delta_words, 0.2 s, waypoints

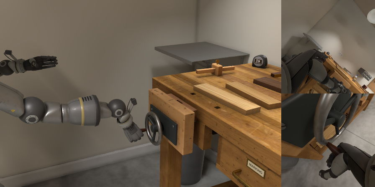R -20 619 1140, 4 66 75, 63 57 -53, 0, tips 12 11 104, 24 16 61, 6 31 54, -9 32 49, -18 31 46. L -430 332 1304, 79 -4 -61, -60 13 -79, 81, tips 13 10 103, 18 -89 104, 3 -89 105, -11 -90 102, -24 -88 86. Camera 1335, 0 35 94, 100 1 0

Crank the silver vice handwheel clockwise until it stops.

R left 4 up 36 away 7 tipnear 1 open 1t500501500i501499499m500502497r500500500l500500500 L left 1
